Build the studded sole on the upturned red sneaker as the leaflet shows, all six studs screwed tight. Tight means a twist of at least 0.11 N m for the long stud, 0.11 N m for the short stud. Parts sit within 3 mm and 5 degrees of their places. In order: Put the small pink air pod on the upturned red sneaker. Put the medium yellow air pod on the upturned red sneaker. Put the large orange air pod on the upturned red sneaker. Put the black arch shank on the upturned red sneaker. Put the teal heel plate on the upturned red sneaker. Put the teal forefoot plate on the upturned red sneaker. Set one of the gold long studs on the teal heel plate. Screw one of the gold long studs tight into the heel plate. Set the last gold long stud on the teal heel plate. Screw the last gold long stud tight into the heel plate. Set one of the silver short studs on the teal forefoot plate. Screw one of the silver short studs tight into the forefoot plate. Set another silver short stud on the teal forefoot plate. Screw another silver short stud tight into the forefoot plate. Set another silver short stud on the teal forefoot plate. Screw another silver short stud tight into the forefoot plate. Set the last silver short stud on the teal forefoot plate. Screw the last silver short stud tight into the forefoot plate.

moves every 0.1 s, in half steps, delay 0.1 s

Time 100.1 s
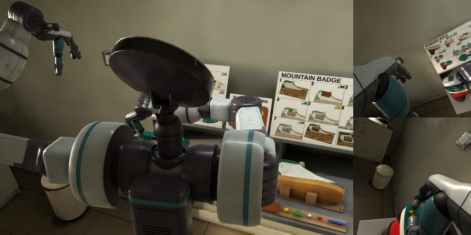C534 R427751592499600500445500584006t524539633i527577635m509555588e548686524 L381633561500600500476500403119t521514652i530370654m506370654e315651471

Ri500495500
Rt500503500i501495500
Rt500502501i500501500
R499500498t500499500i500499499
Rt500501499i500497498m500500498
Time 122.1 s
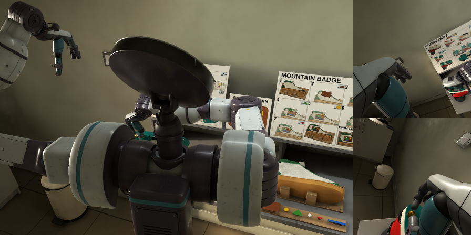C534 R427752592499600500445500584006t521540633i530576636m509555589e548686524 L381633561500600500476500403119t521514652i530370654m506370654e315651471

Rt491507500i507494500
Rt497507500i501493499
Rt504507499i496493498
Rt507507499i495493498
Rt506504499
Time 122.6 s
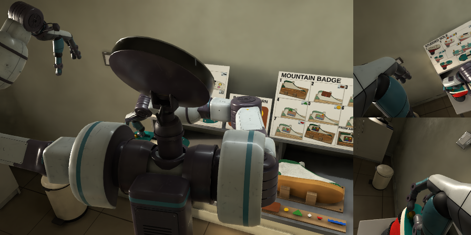C534 R427752592499600500445500584000t513549633i537567635m509555589e548686524 L381633561500600500476500403119t521514652i530370654m506370654e315651471

Rt506503499
Rt507503498i496496497
Rt508503498i495496497
Rt509503497i495496496
Rt508504497i495495496
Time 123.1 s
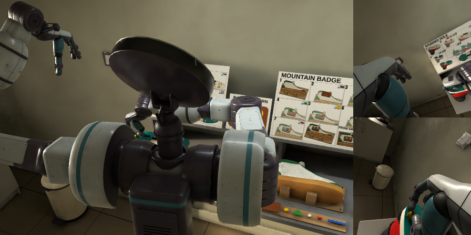C534 R427751592499600500445500584000t517546634i533570637m509555589e548686524 L381633561500600500476500403119t521514652i530370654m506370654e315651471

Rt508505497i496495497
Rt507505497
R499502498i499494497
Rt502498499i499501499
Rt501495499i498504499
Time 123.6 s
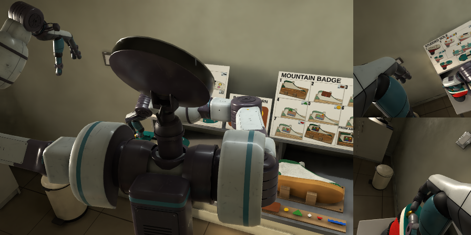C534 R427752592499600500445500584000t524544634i527572637m509555589e548686524 L381633561500600500476500403119t521514652i530370654m506370654e315651471

Ri499505500
Rt497497500i503503500
Rt491501500i508499500
Rt488504500i511495499
Rt489506500i509494500
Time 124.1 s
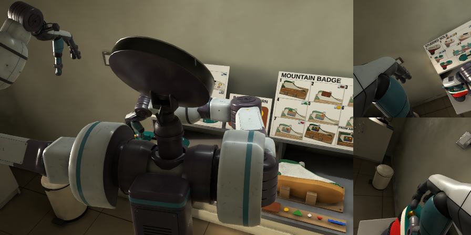C534 R427752592499600500445500584005t519540633i532575636m509555589e548686524 L381633561500600500476500403119t521514652i530370654m506370654e315651471

Rt495506500i504494500
Rt501507499i498494499
Rt506508499i495493498
Rt507505499
Ri496495498
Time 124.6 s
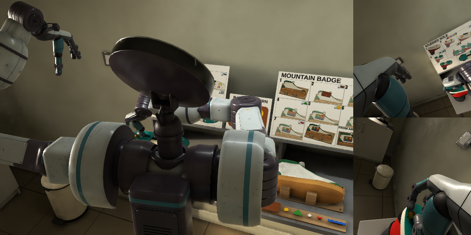C534 R427752592499600500445500584000t513548633i537568636m509555589e548686524 L381633561500600500476500403119t521514652i530370654m506370654e315651471

Rt506503499i496496497
Rt507503498
Rt508503497i496496496
Rt508504497i495495496
Rt508504497i495495496
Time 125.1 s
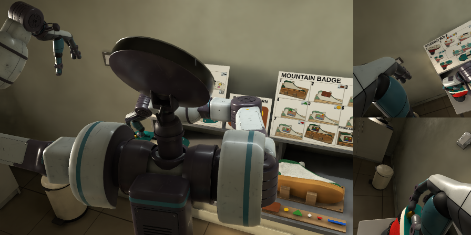C534 R427752592499600500445500584000t518545633i533571637m509555589e548686524 L381633561500600500476500403119t521514652i530370654m506370654e315651471

Rt507505497
Rt506505497i498494497
Rt503499499i499500499
Rt502497500i499503499
Rt501495500i499505499
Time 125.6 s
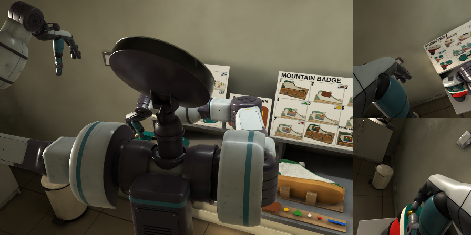C534 R427752592499600500445500584000t525544633i527572636m509555589e548686524 L381633561500600500476500403119t521514652i530370654m506370654e315651471

Rt498496500i501504500
Rt493498500i506501500
Rt488503500i510497500
Rt488506500i511494500
Rt493507500i506494500
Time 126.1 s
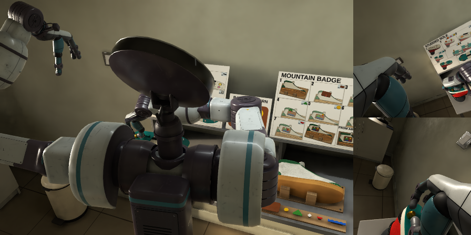C534 R427752592499600500445500584003t516541633i535574636m509555589e548686524 L381633561500600500476500403119t521514652i530370654m506370654e315651471

Rt500507499i501493499
Rt505507499i496493498
Rt506507499i495493498
R500502500t506504499
Rt506503499i496496498
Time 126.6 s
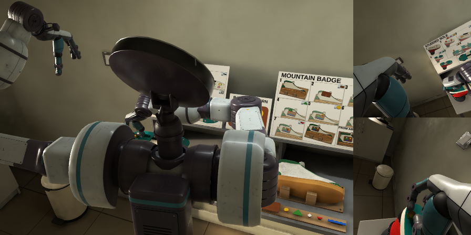C534 R427751592499600500445500584000t513549633i537568636m509555589e548686524 L381633561500600500476500403119t521514652i530370654m506370654e315651471

Rt507503498i496496497
Rt508503498i495496497
Rt509503497i495496496
Rt509504497i495496496
Rt508505497i496495496
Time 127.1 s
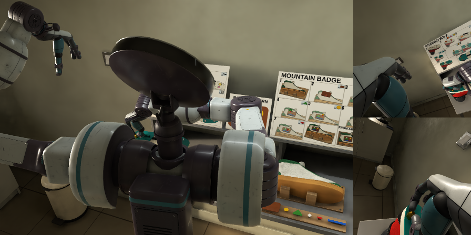C534 R427752592499600500445500584000t518545634i531571637m509555589e548686524 L381633561500600500476500403119t521514652i530370654m506370654e315651471

Rt508505497i498495497
hold
Rt503498500i499502500
Rt502495500i499505500
R500502500t500495500
